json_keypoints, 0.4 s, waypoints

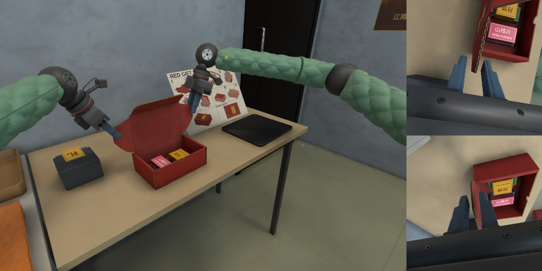R 874 -149 171, 4 38 -93, -100 -2 -5, 17. L 867 159 170, 5 -53 -85, -100 -3 -4, 24. Base. Camera 197 341 485, 69 -56 -46, -64 -77 -2
{"right": {"points": [870.1, -194.0, 281.6, 893.1, -148.5, 171.4, 855.7, -149.3, 169.6]}, "left": {"points": [860.8, 222.9, 271.1, 844.9, 158.6, 168.6, 889.1, 160.1, 170.4]}, "base": [0.0, 0.0, 0.000]}

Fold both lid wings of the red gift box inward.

{"right": {"points": [866.9, -191.8, 278.2, 882.6, -147.0, 167.5, 862.7, -146.9, 166.5]}, "left": {"points": [857.4, 220.1, 268.6, 854.8, 156.0, 166.6, 875.0, 157.0, 167.5]}}
